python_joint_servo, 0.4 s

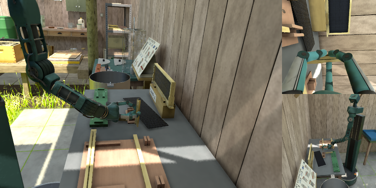R joints 57 -1 66 65 -52 -55, 445 -270 95, 92 -39 -2, -19 -50 84, 20, tips 0 -16 149, 5 3 151, -29 16 152. Torso joints 832. Base. Camera -162 -922 554, 65 66 -38, 73 -68 5
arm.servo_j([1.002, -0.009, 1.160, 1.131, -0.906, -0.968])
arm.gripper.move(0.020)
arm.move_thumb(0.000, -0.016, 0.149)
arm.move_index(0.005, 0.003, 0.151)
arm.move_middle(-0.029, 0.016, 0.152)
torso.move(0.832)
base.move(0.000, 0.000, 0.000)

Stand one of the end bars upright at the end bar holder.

arm.servo_j([1.003, 0.017, 1.074, 1.177, -0.882, -1.035])
arm.gripper.move(0.005)
arm.move_thumb(0.000, -0.016, 0.148)
arm.move_index(-0.005, -0.002, 0.144)
arm.move_middle(-0.014, 0.008, 0.147)
